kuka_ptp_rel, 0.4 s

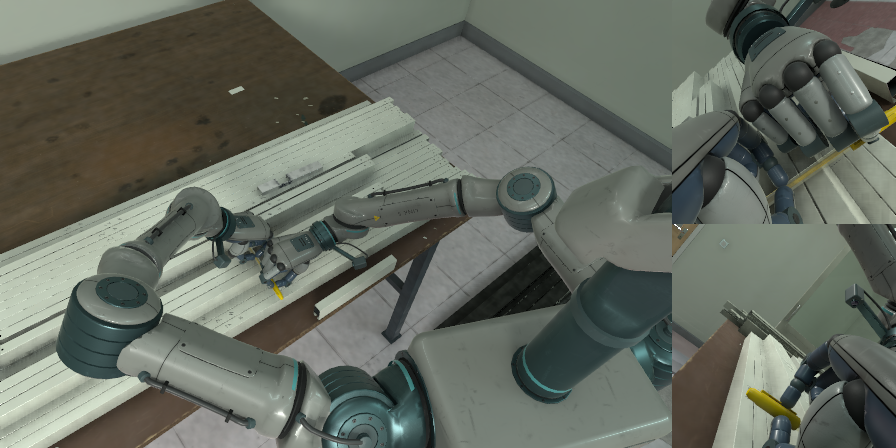R joints 90 1 56 71 35 -47 -107, 427 248 76, -18 56 -81, -26 77 58, 0, tips 18 33 104, 20 55 103, 7 32 70, -8 29 64, -17 30 57. L joints 132 61 22 99 -18 -47 -64, 503 265 78, -1 0 -100, -35 94 0, 0, tips 17 -39 104, 20 -53 103, 7 -33 71, -8 -29 64, -17 -30 57. Torso joints 830. Camera -87 322 950, 58 -22 -78, -24 -97 9

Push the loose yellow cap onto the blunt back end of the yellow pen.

R: SET_thumb({thumb_x 0.2, thumb_y -6.1, thumb_z 3.3})
R: SET_index({index_x -0.8, index_y 8.1, index_z 3.4})
